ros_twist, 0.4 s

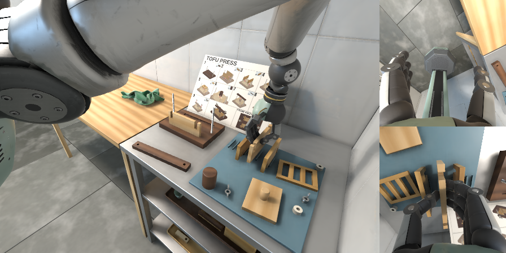R 240 -710 104, 6 4 -100, 79 61 7, 6, tips 0 -13 144, 23 12 146, 0 12 146, -23 11 147. L 486 -12 189, 0 0 -100, 0 -100 0, 126, tips 0 76 145, 23 -74 147, 0 -74 147, -23 -74 147. Base. Camera -195 -368 483, 81 -19 -55, -22 -97 0

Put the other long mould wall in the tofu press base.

right_twist: {linear: {x: 0.057, y: 0.028, z: 0.146}, angular: {x: -0.01, y: 0.02, z: 0.36}}
right_gripper: {position: 0.000}
right_thumb: {thumb_x: 0.000, thumb_y: 0.000, thumb_z: 0.000}
right_index: {index_x: 0.000, index_y: 0.000, index_z: 0.000}
right_middle: {middle_x: 0.000, middle_y: 0.000, middle_z: 0.000}
right_ring: {ring_x: 0.000, ring_y: 0.000, ring_z: 0.000}
left_twist: {linear: {x: 0.000, y: 0.000, z: 0.000}, angular: {x: 0.00, y: 0.00, z: 0.00}}
left_gripper: {position: 0.126}
left_thumb: {thumb_x: 0.000, thumb_y: 0.000, thumb_z: 0.000}
left_index: {index_x: 0.000, index_y: 0.000, index_z: 0.000}
left_middle: {middle_x: 0.000, middle_y: 0.000, middle_z: 0.000}
left_ring: {ring_x: 0.000, ring_y: 0.000, ring_z: 0.000}
cmd_vel: {linear: {x: 0.000, y: 0.000}, angular: {z: 0.000}}
